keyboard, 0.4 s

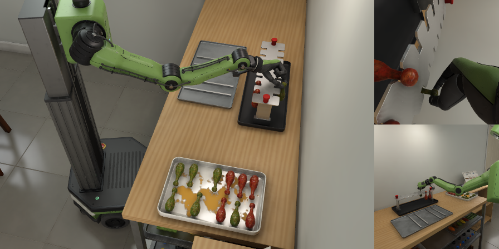R 384 1045 1166, 66 57 -48, 61 -3 79, 6, tips 16 33 124, 16 61 125, 6 45 62, -10 43 56. Base. Camera 1200, -1 74 67, 100 1 0

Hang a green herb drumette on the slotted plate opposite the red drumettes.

> a21 f5 w5 q1 x6 thumb -1 -3 0 index -1 3 1
